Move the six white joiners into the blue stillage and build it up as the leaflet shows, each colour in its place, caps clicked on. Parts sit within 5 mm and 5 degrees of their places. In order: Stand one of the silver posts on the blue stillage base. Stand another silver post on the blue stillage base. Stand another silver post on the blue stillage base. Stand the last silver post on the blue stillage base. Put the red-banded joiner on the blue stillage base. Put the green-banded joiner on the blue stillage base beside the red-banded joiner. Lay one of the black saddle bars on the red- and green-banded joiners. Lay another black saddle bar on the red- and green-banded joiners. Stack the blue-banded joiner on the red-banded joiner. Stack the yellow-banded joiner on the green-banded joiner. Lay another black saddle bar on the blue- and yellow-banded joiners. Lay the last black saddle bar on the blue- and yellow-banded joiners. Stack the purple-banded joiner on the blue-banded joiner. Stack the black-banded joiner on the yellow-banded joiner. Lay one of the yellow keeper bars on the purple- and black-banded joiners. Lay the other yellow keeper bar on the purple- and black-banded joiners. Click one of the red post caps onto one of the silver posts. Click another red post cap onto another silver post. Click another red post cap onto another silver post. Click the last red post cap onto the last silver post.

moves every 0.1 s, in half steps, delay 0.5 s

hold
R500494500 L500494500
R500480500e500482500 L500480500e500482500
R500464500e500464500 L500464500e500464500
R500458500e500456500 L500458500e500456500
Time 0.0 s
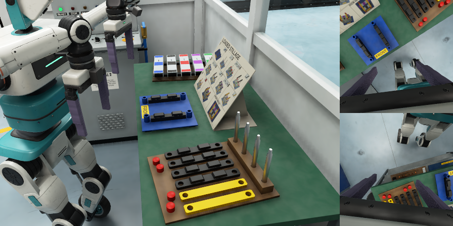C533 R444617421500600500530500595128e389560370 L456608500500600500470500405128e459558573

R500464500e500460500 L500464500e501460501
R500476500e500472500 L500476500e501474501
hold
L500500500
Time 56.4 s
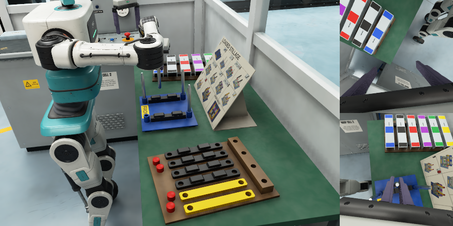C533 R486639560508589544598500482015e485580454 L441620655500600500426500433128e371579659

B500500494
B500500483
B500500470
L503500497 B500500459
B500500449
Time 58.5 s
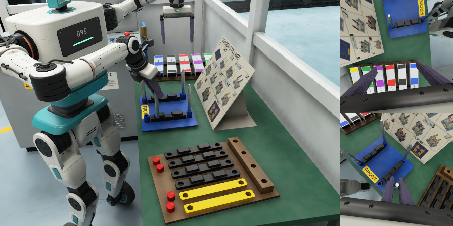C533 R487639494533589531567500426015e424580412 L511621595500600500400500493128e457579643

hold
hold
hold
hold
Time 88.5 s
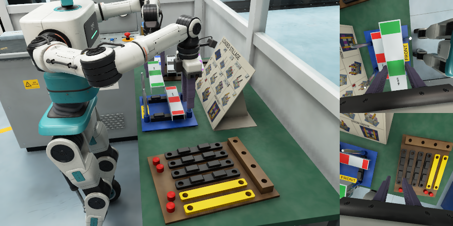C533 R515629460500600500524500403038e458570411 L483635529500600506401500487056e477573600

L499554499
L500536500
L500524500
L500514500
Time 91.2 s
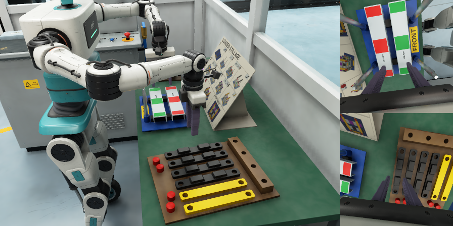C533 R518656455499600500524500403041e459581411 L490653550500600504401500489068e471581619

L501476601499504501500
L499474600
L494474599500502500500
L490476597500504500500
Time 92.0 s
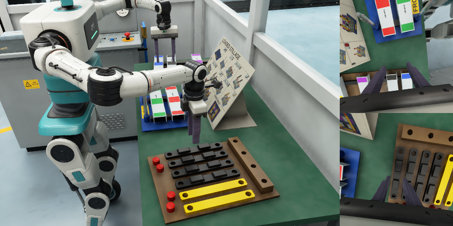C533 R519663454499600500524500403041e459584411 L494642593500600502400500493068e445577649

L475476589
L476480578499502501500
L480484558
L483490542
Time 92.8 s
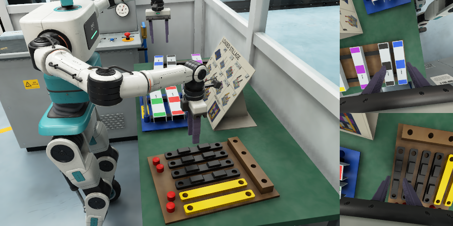C533 R519663454499600500524500403041e459584411 L486631634500600500400500498068e417578661

hold
hold
R501514499
R500530497
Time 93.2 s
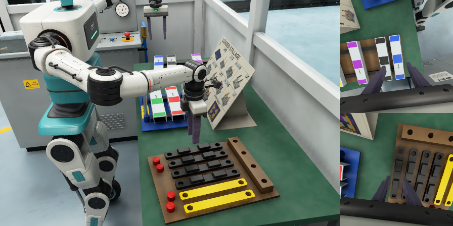C533 R519663454499600500524500403041e459584411 L483629640500600500400500498068e413578661

R499544499
R500548500
R500546500500500497500
R500538500
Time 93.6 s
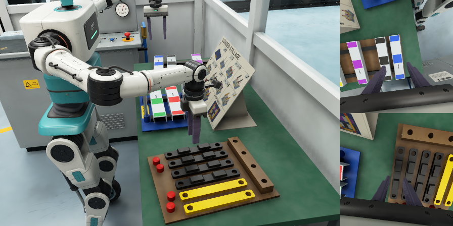C533 R519663454499600500524500403041e459584411 L483629640500600500400500498068e413578661

R499528499e503504503
R500518500
hold
R500502500
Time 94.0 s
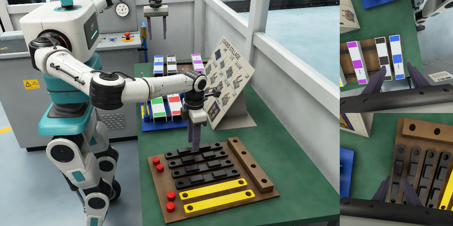C533 R519672454499600500524500403041e459588412 L483629640500600500400500498068e413578661

R500500500500500500460
hold
R500500500
hold
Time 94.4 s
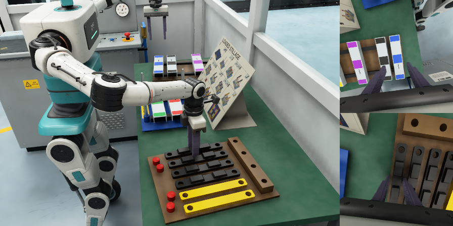C533 R519678454500600500524500403041e460589412 L483629640500600500400500498068e413578661

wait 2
R500498500
R500488500
R500472500
R500452500
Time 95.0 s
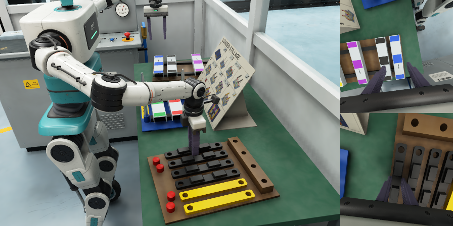C533 R519678454500600500524500403030e460589412 L483629640500600500400500498068e413578661

R500442500
R500462500
hold
R500500500
hold
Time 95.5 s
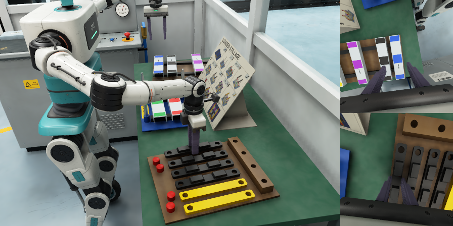C533 R519675454500600500524500403029e459588412 L483629640500600500400500498068e413578661

R500496503
R496488514
R493478528
R488464543
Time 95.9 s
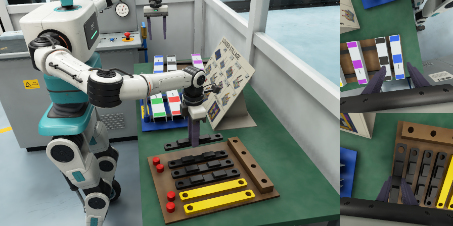C533 R519667454500600500524500403029e459585411 L483629640500600500400500498068e413578661

R483454559500502500500
R479446570
R477440577501504501500
R474440579
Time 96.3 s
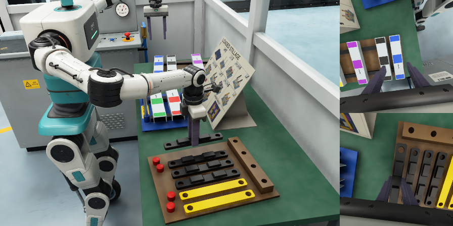C533 R519666455500600500523500403029e459585411 L483629640500600500400500498068e413578661

R476438578500502500500
R476438578499502501500
R474438579500504503500e526464544
R476440581500504500500
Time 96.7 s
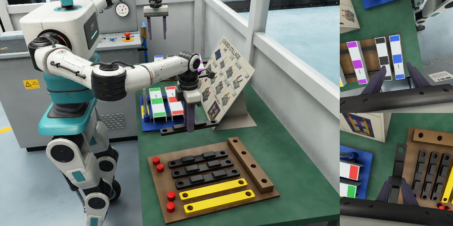C533 R515657467501600500523500403029e462582414 L483629640500600500400500498068e413578661

R476444581
R472462586501502501500
R472480592501504501500
R470492596500504500500
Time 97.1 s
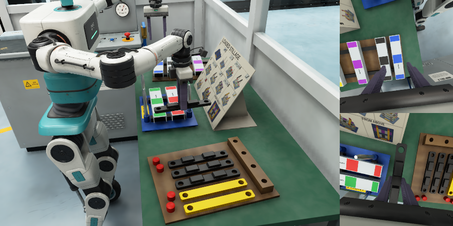C533 R510644484500600500520500402029e467576422 L483629640500600500400500498068e413578661

R470496599501504499500
R470498599501504499500
R470500596
R472500586501502501500
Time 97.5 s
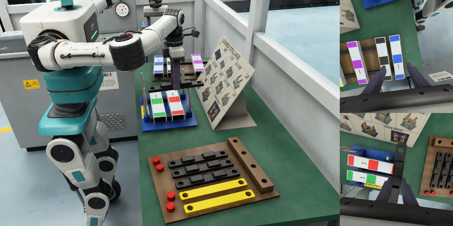C533 R504632502500600500518500402029e473569434 L483629640500600500400500498068e413578661

R478500571503504500500
R483500553 L500500500
R489498536
R495498518500500500500
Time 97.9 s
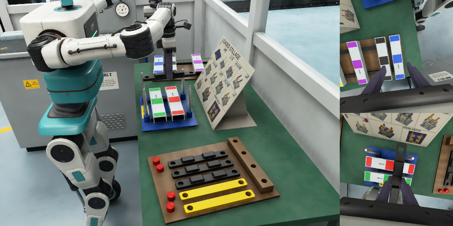C533 R497631523500600499515499401029e478568451 L483629640500600500400500498068e413578661

hold
R500500500
hold
R500500503
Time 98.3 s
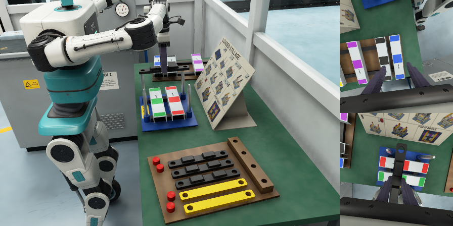C533 R492631539500600500513500401029e479567465 L483629640500600500400500498068e413578661

R495504521
R492508536
R494512535
R494514524
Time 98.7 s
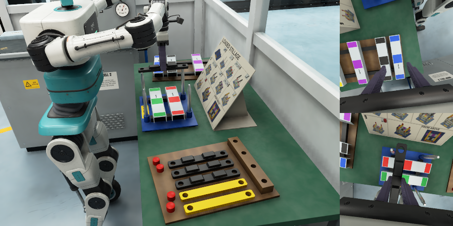C533 R492631541500600500512500401029e479567467 L483629640500600500400500498068e413578661

R497516511
R500516503
R501514501
R500516500
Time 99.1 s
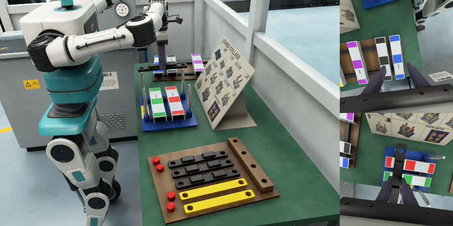C533 R491633547500600500513500401029e479568472 L483629640500600500400500498068e413578661

R500520500
R500526500
R500530500
R500536500
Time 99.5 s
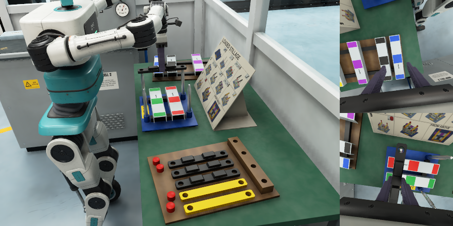C533 R490636549500600500512500401029e479569475 L483629640500600500400500498068e413578661

R500550500
R500562500
R500566500
R500564500
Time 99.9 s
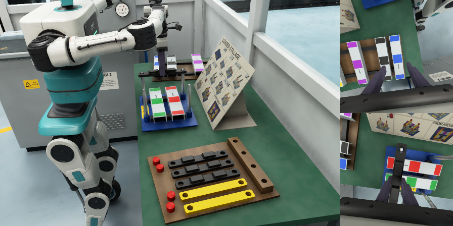C533 R490641549500600500512500401029e479572475 L483629640500600500400500498068e413578661

R500552500
R500534500
R500520500
R499514499
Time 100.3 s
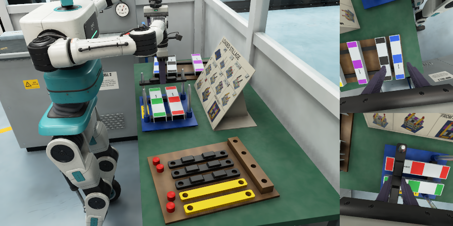C533 R490653549500600500513500401029e479577475 L483629640500600500400500498068e413578661

R501506499
hold
hold
hold
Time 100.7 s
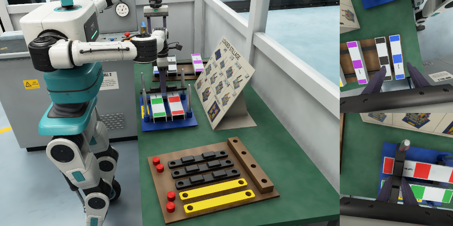C533 R490663549500600500513500401029e479583476 L483629640500600500400500498068e413578661

R500502500500500500512
hold
hold
hold
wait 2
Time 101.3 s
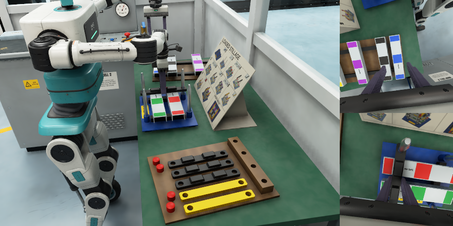C533 R490664549500600500513500401029e479584476 L483629640500600500400500498068e413578661

R500490500
R500472500
R505456488500500500496
R509452468
R517462441500498500500
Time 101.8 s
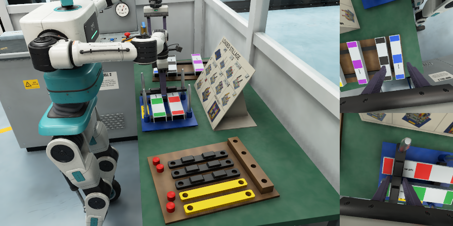C533 R490664549500600500513500401041e479584476 L483629640500600500400500498068e413578661

R525484414
R528500400499496501500
R529508397
R530510398499496501500
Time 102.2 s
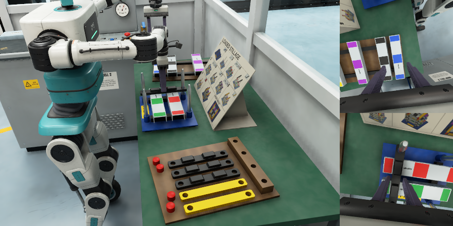C533 R491659548500600500512500401041e479581474 L483629640500600500400500498068e413578661

R530512398
R531512397500498500500
R530510395500496500500e472498421
R530510395e469498426
